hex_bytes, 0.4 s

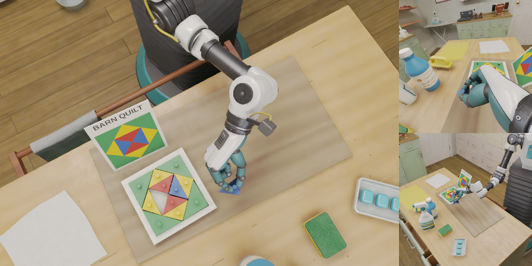R 76 863 99, 31 71 -63, -90 1 -44, 2, tips 16 33 124, 16 56 125, 6 43 69, -10 41 61, -22 40 55. Base. Camera 1850, 0 97 25, 100 0 0

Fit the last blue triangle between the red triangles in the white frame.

80198E72DB5C80549DFFF800800800800800800800800800800800800800800800800800800
